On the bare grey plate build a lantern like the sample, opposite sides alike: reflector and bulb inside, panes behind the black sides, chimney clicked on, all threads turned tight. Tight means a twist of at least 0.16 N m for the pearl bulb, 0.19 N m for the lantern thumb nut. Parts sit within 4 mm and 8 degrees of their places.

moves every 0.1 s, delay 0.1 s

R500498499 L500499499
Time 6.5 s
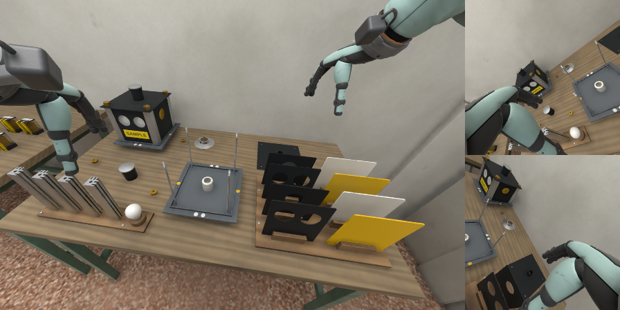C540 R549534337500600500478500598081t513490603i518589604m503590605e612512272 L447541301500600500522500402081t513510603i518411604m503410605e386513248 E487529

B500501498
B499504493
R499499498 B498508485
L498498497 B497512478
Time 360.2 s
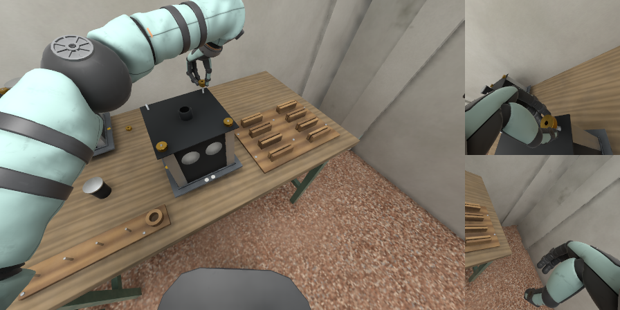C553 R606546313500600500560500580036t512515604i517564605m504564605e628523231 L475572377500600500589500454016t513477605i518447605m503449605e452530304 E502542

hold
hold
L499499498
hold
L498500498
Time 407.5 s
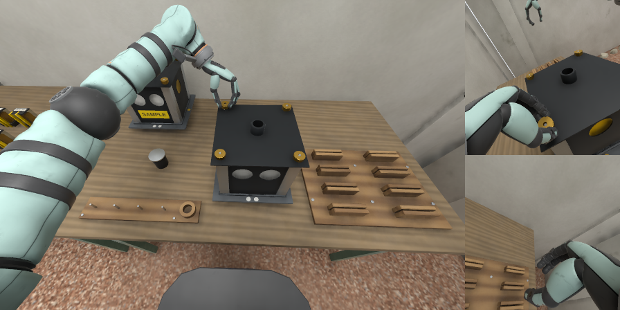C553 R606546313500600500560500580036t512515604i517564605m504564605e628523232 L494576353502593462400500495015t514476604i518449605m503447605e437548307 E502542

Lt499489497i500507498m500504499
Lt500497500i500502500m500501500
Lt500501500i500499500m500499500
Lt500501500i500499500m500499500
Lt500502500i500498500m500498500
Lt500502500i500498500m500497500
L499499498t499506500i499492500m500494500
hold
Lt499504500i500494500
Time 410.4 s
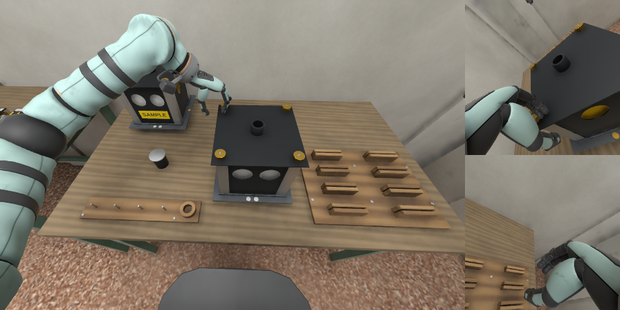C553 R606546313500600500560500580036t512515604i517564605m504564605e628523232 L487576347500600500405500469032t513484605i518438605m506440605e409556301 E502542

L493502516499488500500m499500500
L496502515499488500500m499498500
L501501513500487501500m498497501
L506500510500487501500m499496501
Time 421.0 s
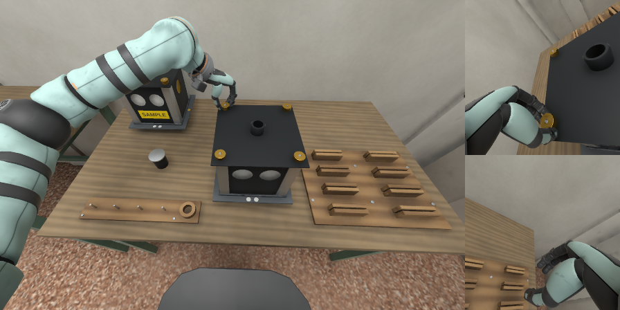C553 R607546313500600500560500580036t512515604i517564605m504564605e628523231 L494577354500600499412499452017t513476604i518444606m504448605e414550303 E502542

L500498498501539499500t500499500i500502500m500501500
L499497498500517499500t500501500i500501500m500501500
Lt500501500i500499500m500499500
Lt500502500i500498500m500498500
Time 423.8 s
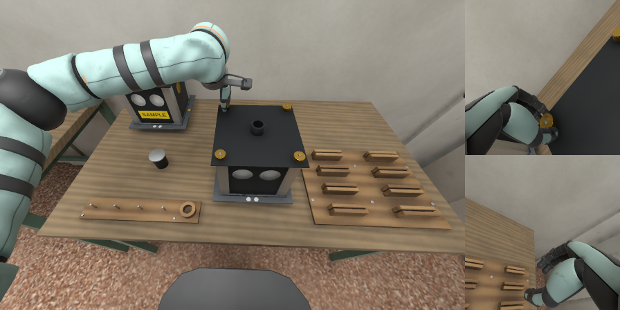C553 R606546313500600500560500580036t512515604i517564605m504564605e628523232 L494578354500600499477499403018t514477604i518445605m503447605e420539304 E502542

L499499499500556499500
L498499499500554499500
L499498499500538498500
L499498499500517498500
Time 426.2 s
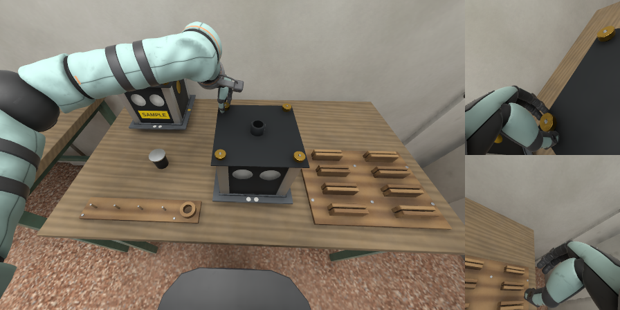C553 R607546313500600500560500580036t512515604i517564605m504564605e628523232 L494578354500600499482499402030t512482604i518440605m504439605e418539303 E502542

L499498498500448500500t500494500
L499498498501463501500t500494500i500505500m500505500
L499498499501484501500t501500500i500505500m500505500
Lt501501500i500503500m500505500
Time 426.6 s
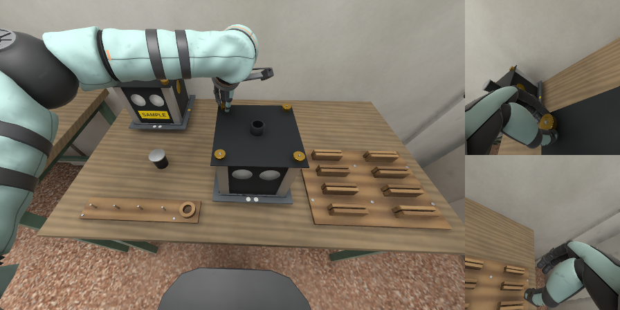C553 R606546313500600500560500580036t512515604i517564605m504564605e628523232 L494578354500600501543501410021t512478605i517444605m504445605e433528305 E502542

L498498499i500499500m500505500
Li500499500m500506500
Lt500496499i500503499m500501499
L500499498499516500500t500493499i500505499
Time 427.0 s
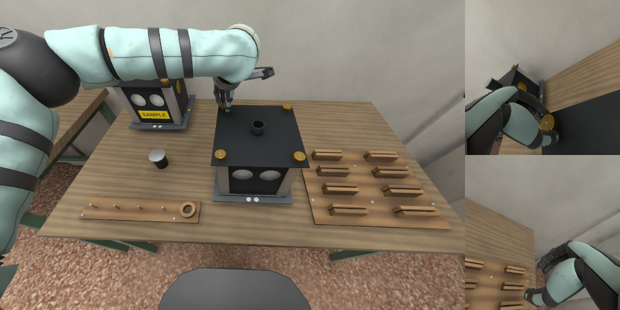C553 R606546313500600500560500580036t512515604i517564605m504564605e628523231 L494577354500600501544500410021t513480605i518445606m503449606e434528304 E502542

L500499498499537500500
L499499498500549499500m500502499
L498499499500552499500t500497499m500503499
L499499499500552500500
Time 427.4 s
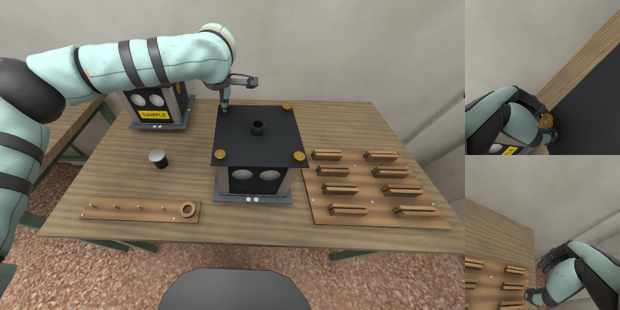C553 R606546313500600500560500580036t512515604i517564605m504564605e628523231 L494578354500600499490499401018t513477605i518445606m503448605e423535304 E502542

L500499498500553500500i500505499
L499498498500553499500
L499498498500553499500t499497500
L499499498500552500500
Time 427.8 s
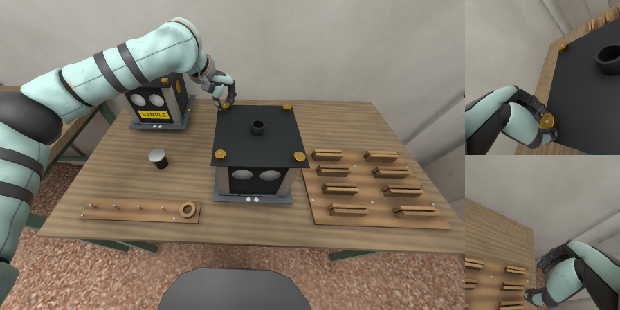C553 R607546313500600500560500580036t512515604i517564605m504564605e628523231 L494577354500600500422499438017t513477604i518445606m503449605e413546302 E502542

L499499498500552500500
L500499497500537499500t499497499m500501500
L500499496499516499500
Li500507498m500499500
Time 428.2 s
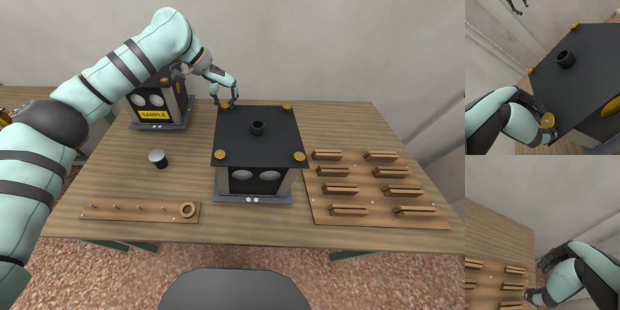C553 R606546313500600500560500580036t512515604i517564605m504564605e628523231 L494577354501600500400501492017t513477605i518444606m503450605e420552304 E502542

L498498496500501501500
Li500505498
Lt500499500i500503499
L499498497t500501500i499500500
Lt500502500i500499500
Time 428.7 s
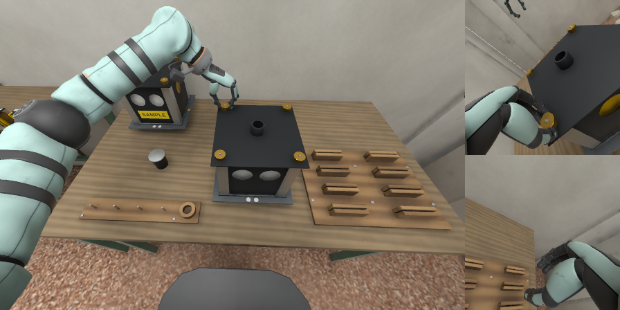C553 R606546313500600500560500580036t512515604i517564605m504564605e628522231 L494577354501600500400501495017t512476604i518444606m503449605e421552304 E502542

Lt500502500i500499500m500499500
L499497497t500503500i500498500m500498500
L500495497t500504500i500497500m500496500
L500487497t500508500i500493499m500487500
L499479498t501506500i500494499m501486499
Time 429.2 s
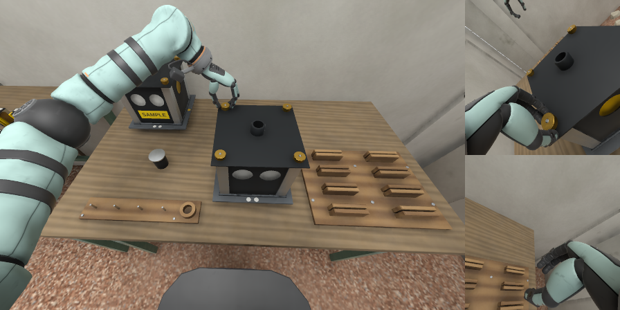C553 R606546313500600500560500580036t512515604i517564605m504564605e628523231 L494577354500600500400500495023t512479604i518441606m503446605e421551305 E502542

L494475497500497500500i500497499m501492500
L486474496500494500500t501500500m501499500
L472480494500487500500t500505500i500496500m500497500
L458489491500479500500t500511500i500490500m500491500
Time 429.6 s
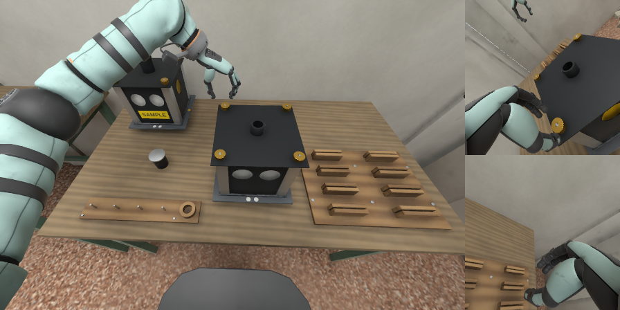C553 R606546313500600500560500580036t512515604i517564605m504564605e628523231 L492568353500600500400500492037t513485604i518436605m503435605e419546304 E502542

L450499489499475500500t500516500i500485500m500485500
L449507489499475500500t500515500i500485500m500485500
L453516490500476500500m500490500
L457524491500478500500
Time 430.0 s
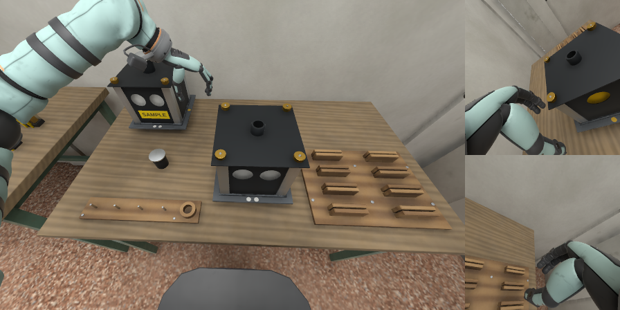C553 R606546313500600500560500580036t512515604i517564605m504564605e629523231 L472566350500600500410500457064t513499605i518422605m504422605e399544295 E502542

L460530492499480500500t500502500
L461533492499481500500
L462535492500481500500
L463535492500481500500
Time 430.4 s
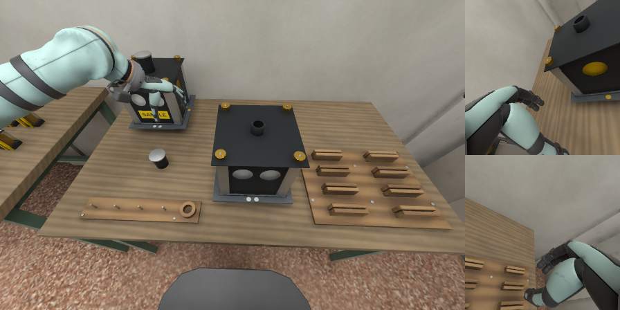C553 R607546313500600500560500580036t512515604i517564605m504564605e628523232 L456578347501600500425500434074t513504604i518417605m503418605e383547281 E502542

L464535492500482501500
L465536492500482501500
L469538493500484500500
L476540495500488500500
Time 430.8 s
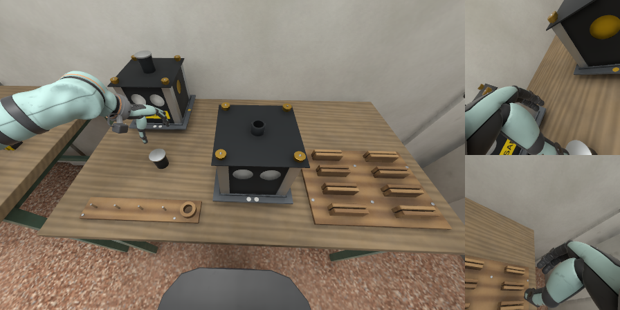C553 R607546313500600500560500580036t512515604i517564605m504564605e629523232 L440594344500600500447500415074t513504604i518417605m503417605e375549270 E502542

L486535496500493500500
L494525498500497500500
L498514499
L500504499500500501500
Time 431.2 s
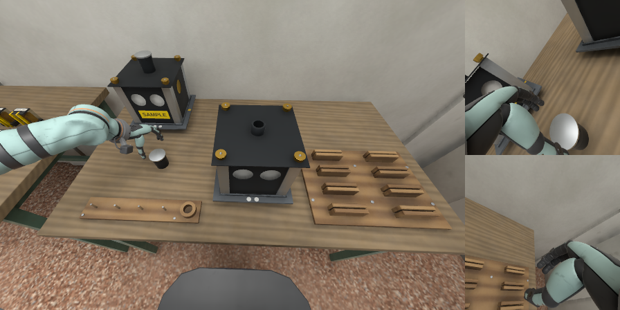C553 R607546313500600500560500580036t512515604i517564605m504564605e629523232 L431611342501600500461500408074t513504604i518417605m503417605e373554266 E502542

hold
hold
hold
hold
hold
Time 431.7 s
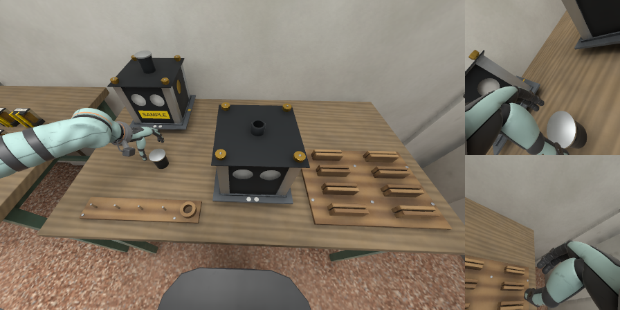C553 R607546313500600500560500580036t512515604i517564605m504564605e629523232 L431613342500600500461500408074t513504604i518417605m503417605e373555266 E502542

L501498499
hold
hold
L500508499
L500517499
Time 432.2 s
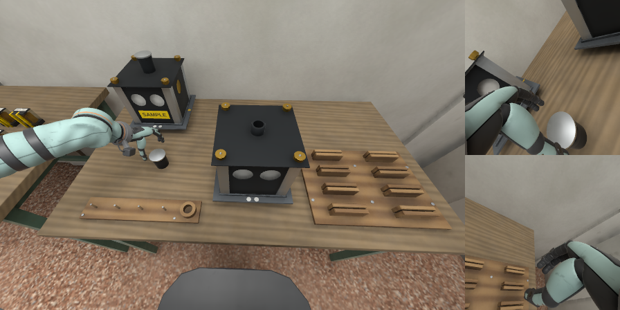C553 R607546313500600500560500580036t512515604i517564605m504564605e629523232 L431613342500600500461500408074t513504604i518417605m503417605e373555266 E502542

L500519499
L500514499t500497500i500504500m500503500
L500508499t500495500i500506500m500506500
Lt500495500i500506500
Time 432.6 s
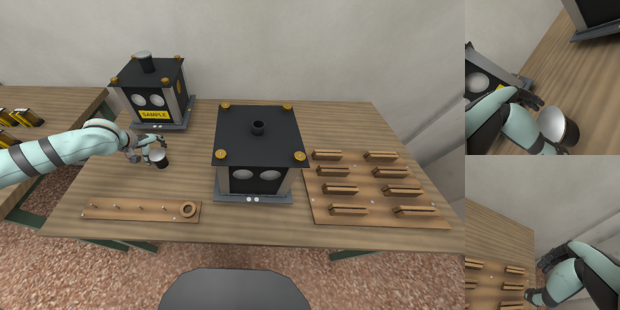C553 R607546313500600500560500580036t512515604i517564605m504564605e629523232 L431620342500600500461500408073t513504604i518418605m503418605e374559267 E502542

L500499499t500495500i500506500m500505500
Lt500495500i500506500m500505500
Lt500495500i500506500m500505500
Lt500495500i500506500m500505500
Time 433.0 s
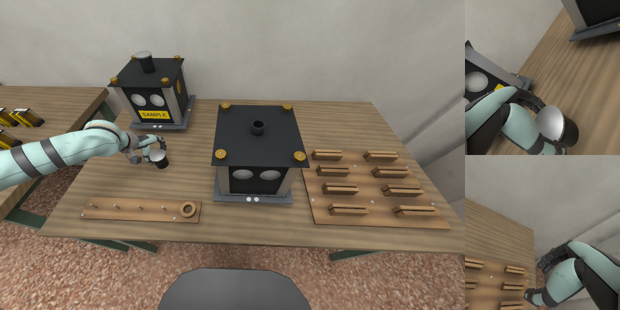C553 R607546313500600500560500580036t512515604i517564605m504564605e629523232 L431621342500600500461500408058t513496605i518427605m504426605e374560267 E502542

Lt500499500i500501500m500505500
Lt500501500m500505500
Lt500496500i499503500m500501500
Lt500486500i499509500m500502500
Lt501477498i499514499m500504499
L500496499t501475497i500514498m500506499
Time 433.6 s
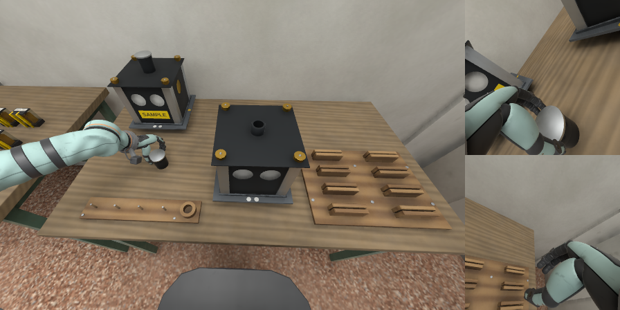C553 R607546313500600500560500580036t512515604i517564605m504564605e629523232 L431621342500600500461500408053t513495605i518430605m504429605e374560267 E502542

L500486499i500515498m500508499
L501473499i500516498
L506460498
L511451497
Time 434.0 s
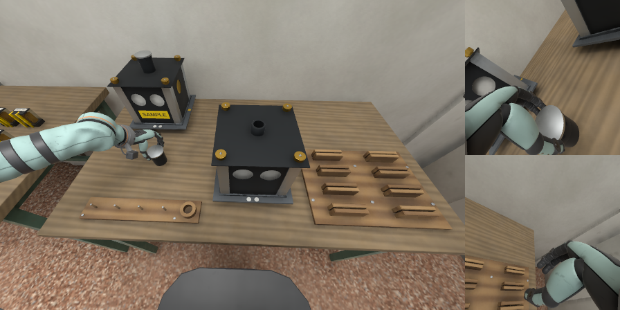C553 R607546313500600500560500580036t512515604i517564605m504564605e629523232 L431613342500600500461500408052t512494605i518430605m503430605e373557266 E502542

L514448497
L515448497
L515449497
L514449497
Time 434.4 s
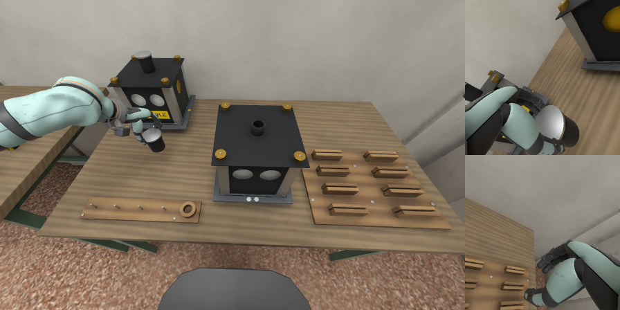C553 R607546313500600500560500580036t512515604i517564605m504564605e629523232 L438591341500600500461500408052t512494605i518430605m503430605e374548268 E502542

L514448498
L515448497
L517450497
L519452497
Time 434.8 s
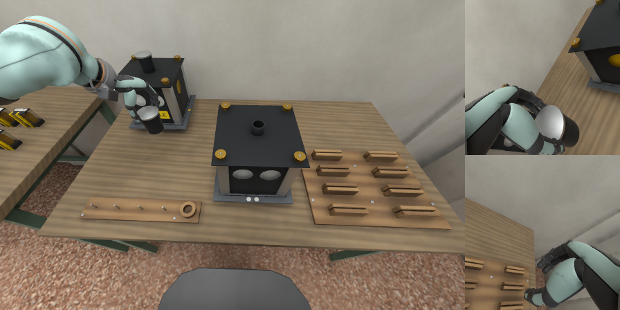C553 R607546313500600500560500580036t512515604i517564605m504564605e629523232 L444569340500600500461500408052t512494605i518430605m503430605e377540272 E502542

L527460496
L534470494
L530482495
L522492496
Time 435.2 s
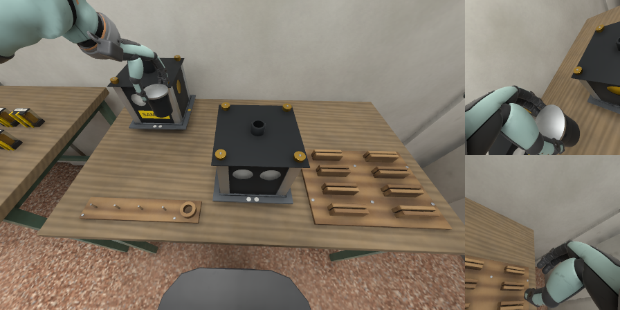C553 R607546313500600500560500580036t512515604i517564605m504564605e629523232 L455555339500600500461500408051t512493605i519430605m503430605e385533281 E502542

L511497497
hold
hold
hold
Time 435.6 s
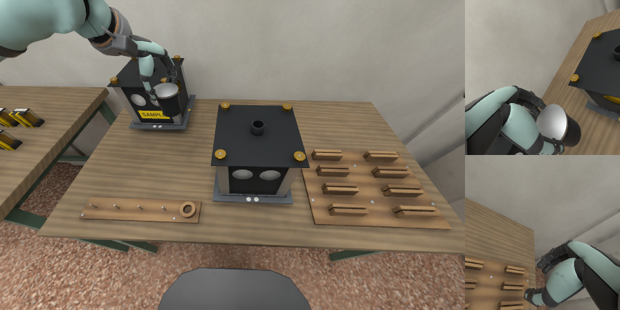C553 R607546313500600500560500580036t512515604i517564605m504564605e628523231 L461553338500600500461500408051t512493605i519430605m503431605e388531284 E502542

Lt503477497i498516498
hold
L507498498500502500500
L520498496500507499500
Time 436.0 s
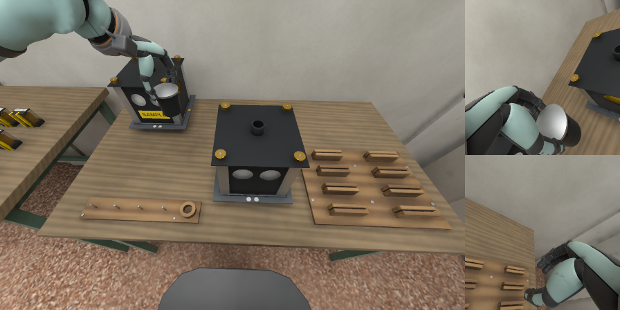C553 R607546313500600500560500580036t512515604i517564605m504564605e628523232 L461554338500600500461500408051t513493605i518430605m503431605e388531284 E502542

L535498495500513499500
L547498494500517499500
L553498493500519499500
L554498492500520499500
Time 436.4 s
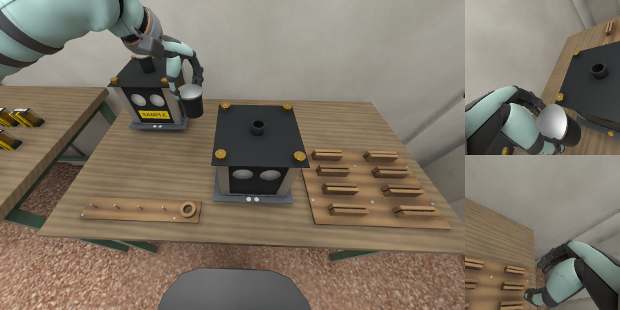C553 R607546313500600500560500580036t512515604i517564605m504564605e629523232 L478553336501600499443500418051t513493605i518430605m503431605e396533291 E502542

L554498492500520499500
L554498492500520498500
L551498493500519498500
L546499493500518499500
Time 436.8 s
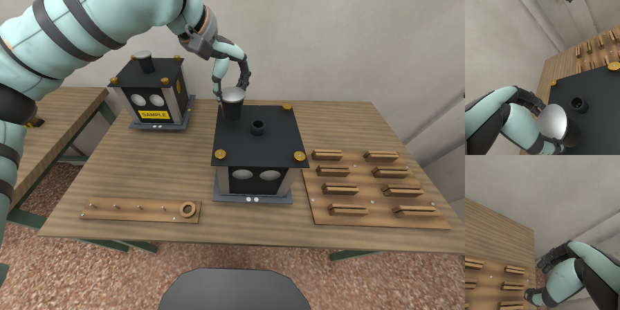C553 R606546313500600500560500580036t512515604i517564605m504564605e628523231 L499553333501600498423500436051t513493605i518430605m503431605e413535301 E502542

L536503494500514499500
L520509496501508499500
L507509498501503499500
L501504499500501499500
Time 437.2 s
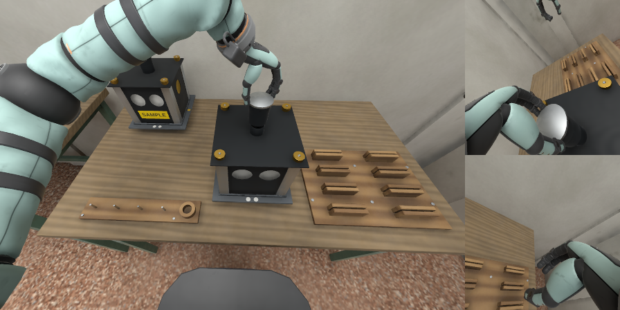C553 R606546313500600500560500580036t512515604i517564605m504564605e628523231 L515556331502600498412500453051t513493605i518430605m503431605e426538305 E502542

hold
hold
hold
Lt501477497
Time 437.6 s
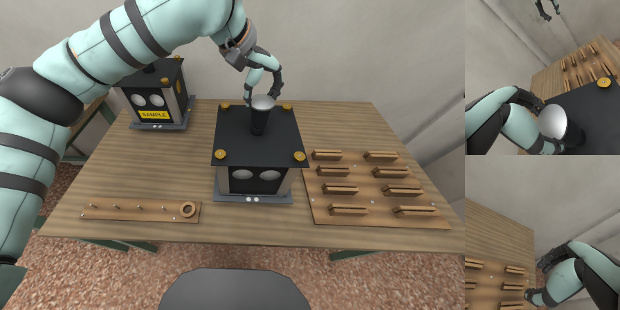C553 R606546313500600500560500580036t512515604i517564605m504564605e628523231 L516557331502600498411501454051t513493605i518430605m503431605e427539306 E502542

L498498499
L497498499
L497498498
hold
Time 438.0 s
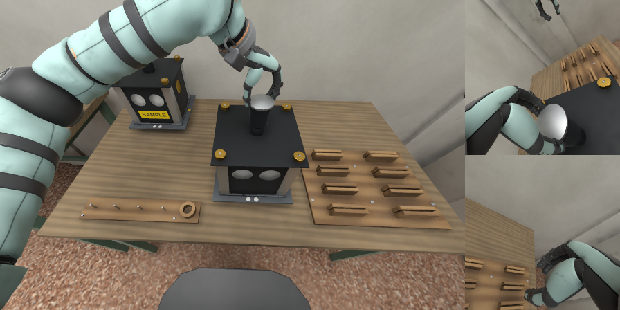C553 R606546313500600500560500580036t512515604i517564605m504564605e628523231 L515557331502600498411501454051t513493605i518430605m503431605e426539306 E502542

hold
hold
L500502499
L500506499501500500500
L499509499e500512501
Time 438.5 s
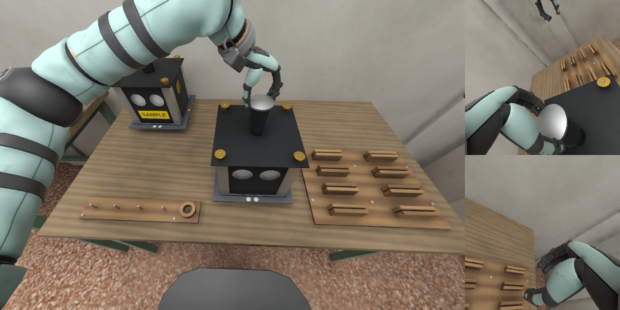C553 R606546313500600500560500580036t512515604i517564605m504564605e628523231 L515558331502600498411501454051t513493605i518430605m503431605e426539306 E502542

L499510499
L499510499
L499509499
L499505498
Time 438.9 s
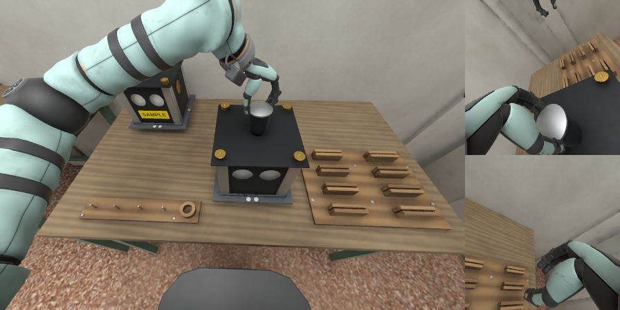C553 R606546313500600500560500580036t512515604i517564605m504564605e628523231 L515562331502600498411501454051t513493605i518430605m503431605e426543306 E502542

Lt500477497m502506499
hold
hold
L499499499t501488499i499508499m500503499
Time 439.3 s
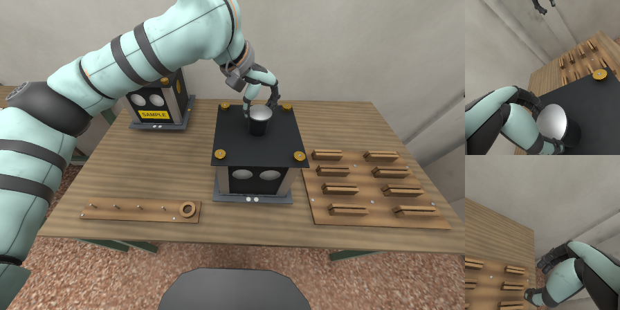C553 R606546313500600500560500580036t512515604i517564605m504564605e628523231 L515564331502600498411501454051t512493605i518430605m504431605e426545306 E502542

Lt501500500i499500500m499500500
L499499499t501501500i500499500m499499500
Lt501501500i500498500m500498500
Lt500501500i500498500m500498500
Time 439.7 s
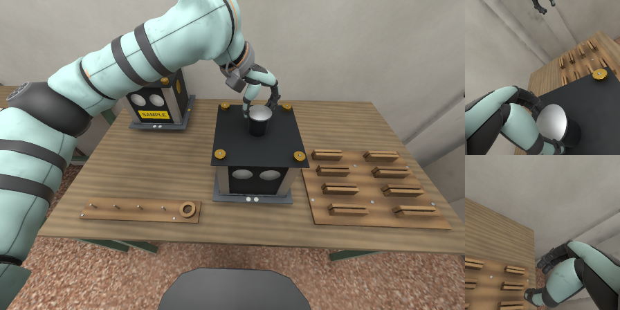C553 R606546313500600500560500580036t512515604i517564605m504564605e628523231 L515564331502600498411501454053t512495604i518429605m503430605e426545306 E502542

Lt500502500i500497500m500497500
Lt500507500i500494500m500492500
L498498499t500505500
L499494498t500502500
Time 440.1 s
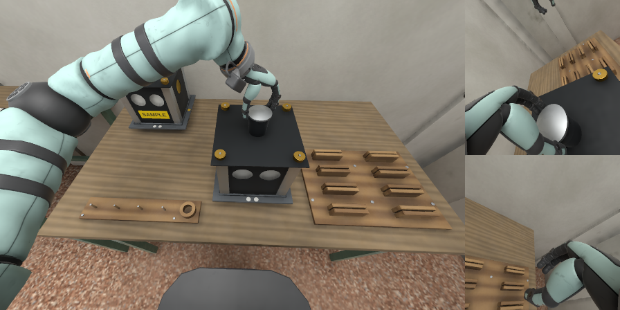C553 R606546313500600500560500580036t512515604i517564605m504564605e628523231 L515564331502600498411501454060t513498605i518425605m503426605e426545306 E502542

L500489496501500501500
L500487496501500502500
L500489496m501500500
L499493497501500501500
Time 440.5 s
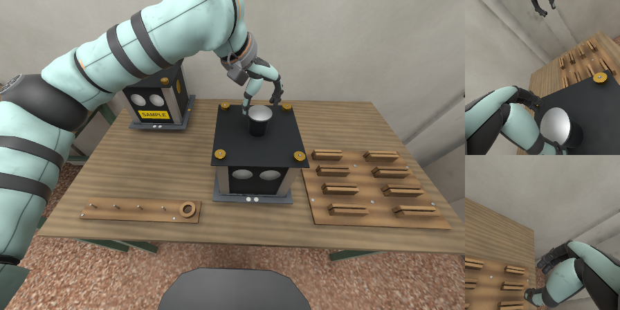C553 R606546313500600500560500580036t512515604i517564605m504564605e628523231 L516561330500600499411500454067t513500604i518421605m503421605e426542306 E502542

hold
hold
Lt500497500i500504500m500503500
Lt500492500i500509500m500508500
Lt500488500i500513500m500512500
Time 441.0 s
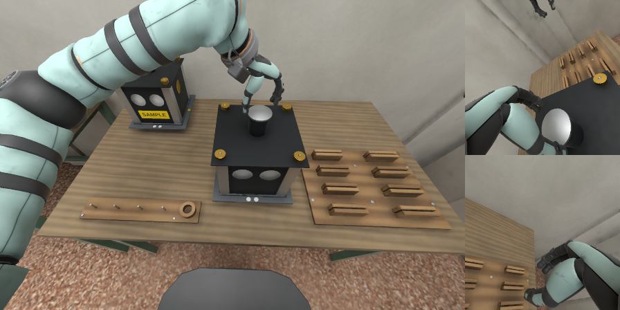C553 R606546313500600500560500580036t512515604i517564605m504564605e628523231 L515560330500600500411500454063t513499604i518423605m504423605e427540306 E502542

Lt500488500i500512500m500512500
Lt500490500i500505500m500505500
Lt500497500i500504500m500505500
Lt500497500
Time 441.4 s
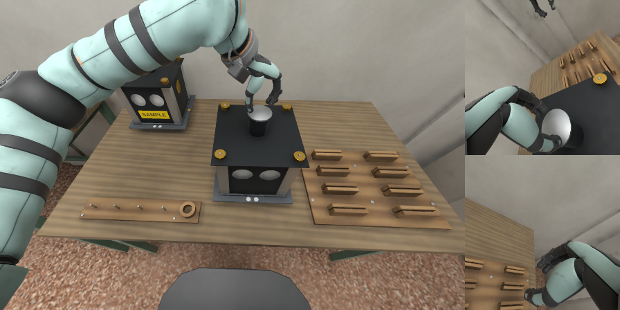C553 R606546313500600500560500580036t512515604i517564605m504564605e628523231 L515560330500600500411500454040t513487605i518435605m504434605e427540306 E502542

Lt500497500i500504500
Lt501482496i499513498m500507498
Lt500497500i500502500m500502500
L499499499t500503500i500497500m500499500
